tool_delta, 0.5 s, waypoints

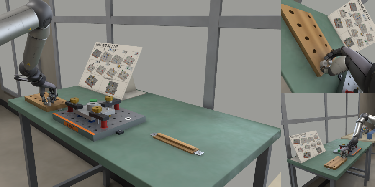R -428 381 1168, 0 100 0, 51 0 86, 22, tips 13 22 104, 20 57 105, 5 58 105, -8 34 55. Base. Camera 421, 0 28 96, 100 0 0

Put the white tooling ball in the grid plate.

R500500503500500500492t500503501i500493500m500494500r500500501 B500500500
